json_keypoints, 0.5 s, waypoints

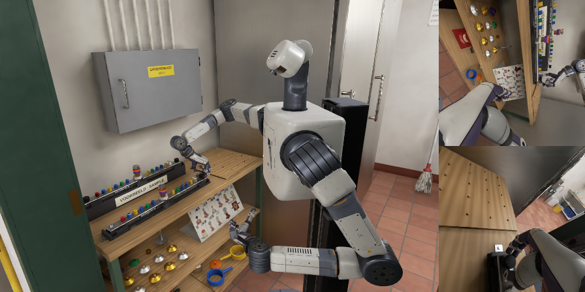R 376 -450 52, 1 0 -100, -98 -20 -1, 27, tips 15 26 124, 24 68 125, 6 68 126, -10 41 61, -22 41 55. L 216 -46 53, -29 -92 26, -64 38 66, 96, tips 15 12 123, 21 -106 124, 4 -106 125, -13 -107 122, -28 -104 102. Base. Camera 330 808 662, -4 -94 -34, -100 6 -4
{"right": {"points": [375.3, -449.9, 171.7, 399.0, -445.0, 51.8, 353.1, -454.5, 51.5], "thumb": [15.0, 26.0, 124.1], "index": [24.3, 67.7, 125.4], "middle": [6.1, 68.0, 125.6], "ring": [-10.0, 41.5, 61.0], "little": [-22.3, 40.8, 55.2]}, "left": {"points": [250.0, 65.1, 22.2, 178.3, -23.5, 91.4, 252.9, -68.0, 14.4], "thumb": [15.0, 12.0, 123.1], "index": [21.1, -105.7, 124.2], "middle": [4.0, -106.2, 125.3], "ring": [-12.6, -106.9, 121.5], "little": [-28.1, -104.4, 102.2]}, "base": [0.0, 0.0, 0.000]}

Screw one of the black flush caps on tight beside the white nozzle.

{"right": {"points": [375.5, -449.5, 171.5, 381.2, -426.9, 51.5, 370.1, -471.5, 51.4], "thumb": [15.3, 26.8, 123.9], "index": [24.2, 68.0, 125.4], "ring": [-10.0, 41.5, 63.4], "little": [-21.9, 40.7, 56.7]}, "left": {"points": [250.0, 65.2, 23.3, 178.0, -23.7, 91.6, 252.8, -67.8, 14.7]}, "base": [0.0, 0.0, -0.001]}
